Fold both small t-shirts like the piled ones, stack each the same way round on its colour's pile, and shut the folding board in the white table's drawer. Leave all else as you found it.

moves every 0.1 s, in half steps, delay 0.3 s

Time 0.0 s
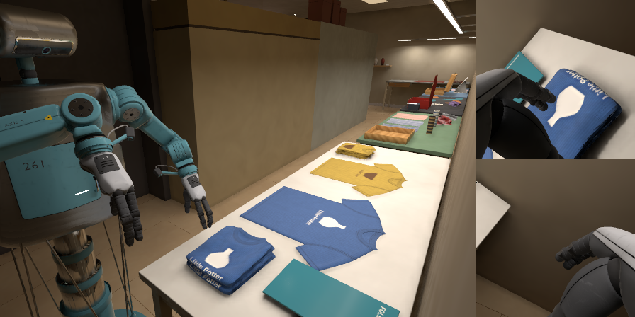C520 R440571364500600500564500423096t515488623i521606624m504606625e362535346 L461619444500600500436500577096t515512623i521394624m504394625e424581531

hold
L506496503500498500500
L514490505499494499500
L526480511499490496500
L537472516499486496500
L548466522498480493500
L558460526497476492500
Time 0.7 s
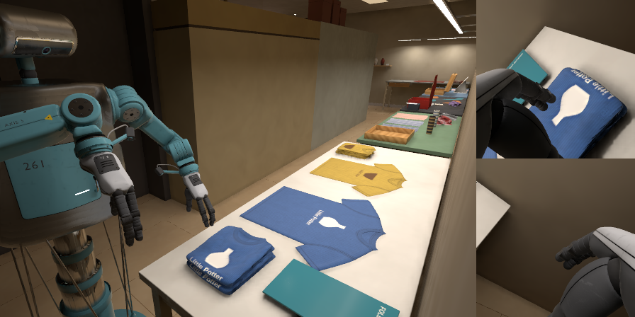C520 R440571364500600500564500423096t515488623i521606624m504606625e362535346 L464616445501600499433501574096t515512623i521394624m504394625e424581532

L563454527497476492500
L563454527497476492500
L563454527498476490500
L563454527497474492500
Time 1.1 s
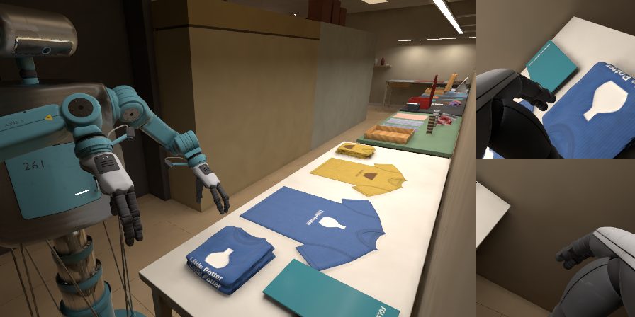C520 R440571364500600500564500423096t515488623i521606624m504606625e362535346 L476608450506600498422506563096t515512623i521394624m504394625e426580531

L563454527497474492500
L564454526497476492500
L564454526498476490500
L563454527498474490500
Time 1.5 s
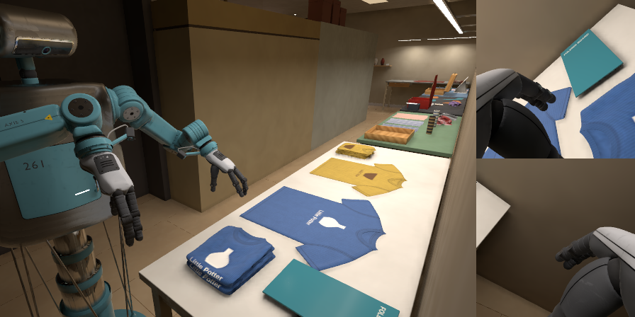C520 R440571364500600500564500423096t515488623i521606624m504606625e362535346 L489598456513599497413513547096t515512623i521394624m504394625e431580529

L563454527497474492500
L563454527497476492500e538480492
L563456527497476492500
L563454527498474490500
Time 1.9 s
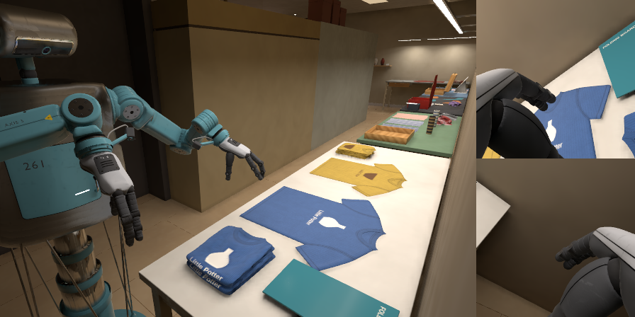C520 R440571364500600500564500423096t515488623i521606624m504606625e362535346 L505587462520598498406520527096t515512623i521394624m504394625e439578526

L564454526498474490500
L564454526497476492500
L563454527497476492500
L561454526498476490500
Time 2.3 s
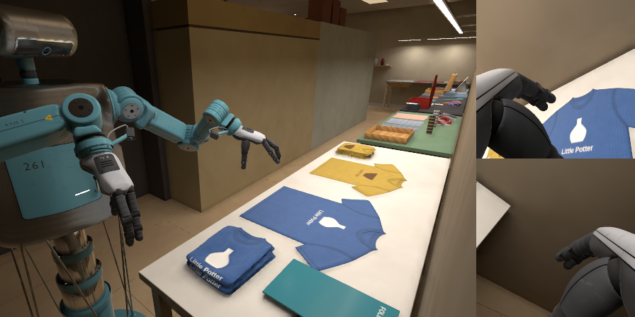C520 R440571364500600500564500423096t515488623i521606624m504606625e362535346 L517578467526597501404526511096t515512623i521394624m504394625e447573524

L558458523497476492500
L551464522498480493500e528462494
L540472516498484493500e521466498
L528480511499488496500
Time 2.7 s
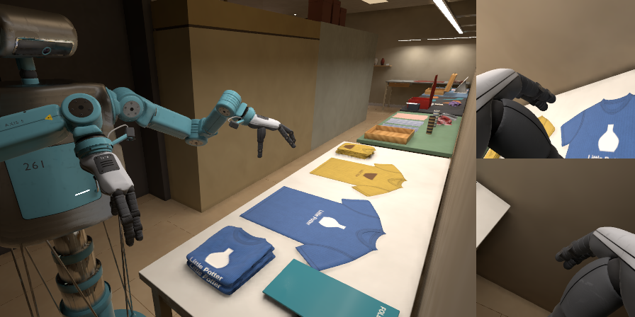C520 R440571364500600500564500423096t515488623i521606624m504606625e362535346 L531568473531595504405531493096t515512623i521394624m504394625e455566521

L516488507500494497500
L506494503
L501500501
hold
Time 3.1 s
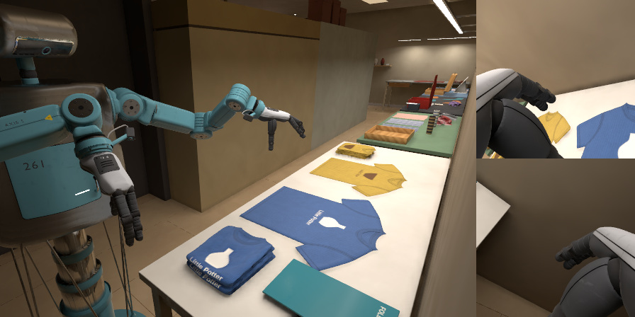C520 R440571364500600500564500423096t515488623i521606624m504606625e362535346 L538563476533594506407534485096t515512623i521394624m504394625e459560521

hold
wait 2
B500504501
B500510502
B500517502
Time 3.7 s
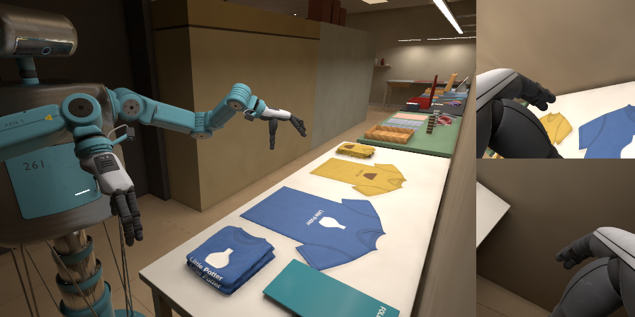C520 R440571364500600500564500423096t515488623i521606624m504606625e362535346 L538563476534594506407534485096t515512623i521394624m504394625e459560521

B500523503
B500529505
B499535506
B499541506
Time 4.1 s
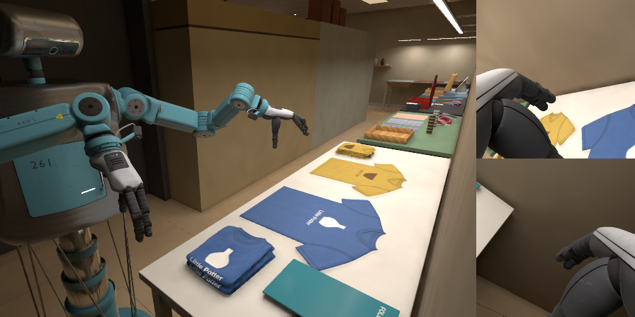C520 R446571369500600500564500423096t515488623i521606624m504606625e368535351 L543563481534594506407534484096t515512623i521394624m504394625e464560526

B499546507
B499550508
B499554509
B499559509
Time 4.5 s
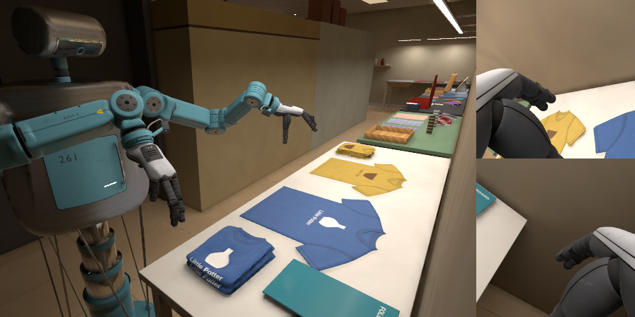C520 R461571383500600500566500425096t515488623i521606624m504606625e383535363 L556563497534594507408534482096t515512623i521394624m504394625e475560540

B499562510
B499565510
B499567511
B499569511
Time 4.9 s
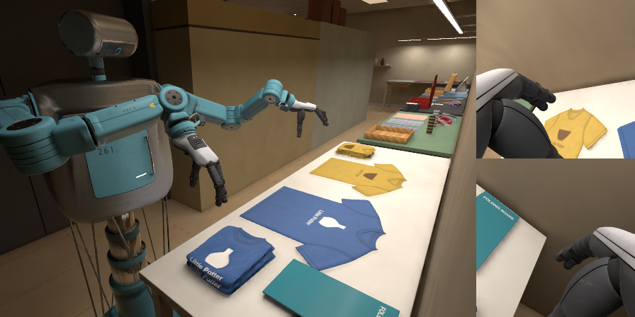C520 R482571403500600500568500427096t515488623i521606624m504606625e405535381 L574563520533594508408534480096t515512623i521394624m504394625e492560561

B499570511
B499571511
B499571511
B499570511
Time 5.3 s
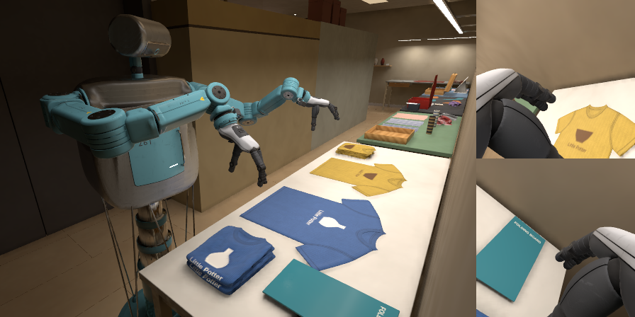C520 R507571428500600500570500429096t515488623i521606624m504606625e431535403 L595563548533594509409534477096t515512623i521394624m504394625e512560586

B499569511
B499567511
B499565510
B499562510
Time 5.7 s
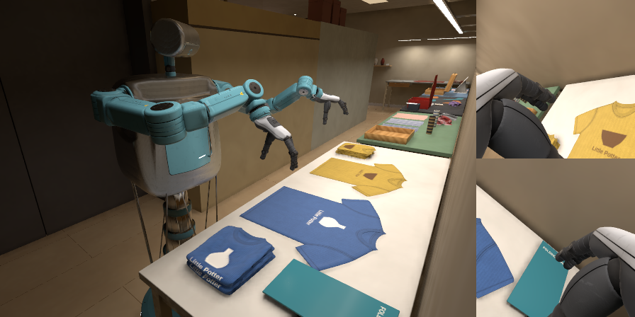C520 R532571454500600500573500431096t515488623i521606624m504606625e456535427 L615563577533594510410534473096t515512623i521394624m504394625e531560612

B499558509
B499554508
B499550508
B499545507
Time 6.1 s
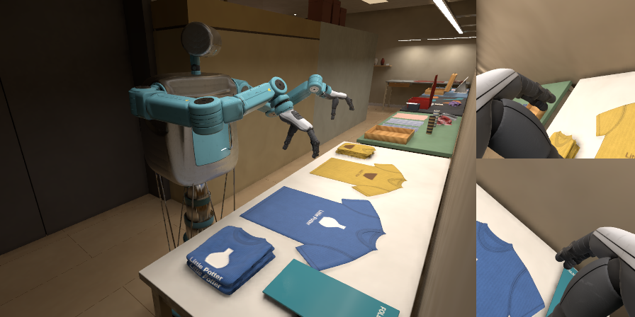C520 R553571478500600500575500434096t515488623i521606624m504606625e478535448 L632564604532594511411534471096t515512623i521394624m504394625e547560636

B499540506
B500534506
B500528505
B500522503
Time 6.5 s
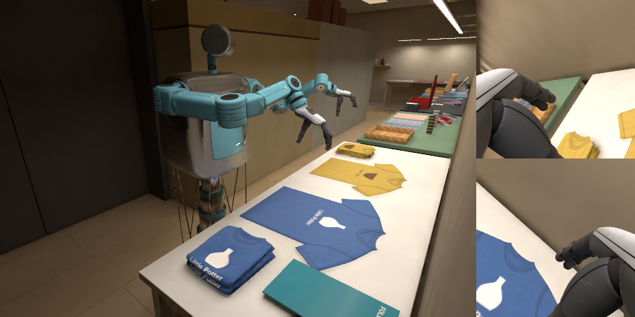C520 R568571496500600500576500435096t515488623i521606624m504606625e494535465 L644564623532594512411534469096t515512623i521394624m504394625e558560654

B500516502
B500509502
hold
hold
